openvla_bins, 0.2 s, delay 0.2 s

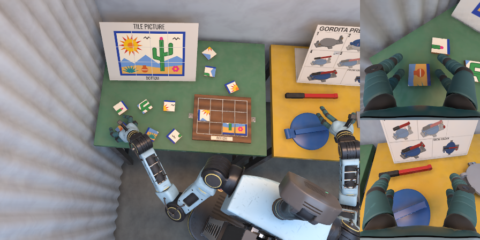R 668 -20 1292, 17 -60 78, 98 20 -6, 112, tips 19 -66 131, 19 66 131, -19 66 131, -19 -66 131. L -271 26 1374, -54 -32 78, 70 -68 21, 67, tips 19 42 131, 19 -41 131, -19 -42 131, -19 42 131. Base. Camera 1368, 0 -29 -96

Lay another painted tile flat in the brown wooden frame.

128 128 128 128 128 128 255 128 128 128 128 128 128 128 128 128 128 128 128 128 129 130 128 128 128 152 128 128 128 128 128 128 128 128 128 128 128 128 128 128 128
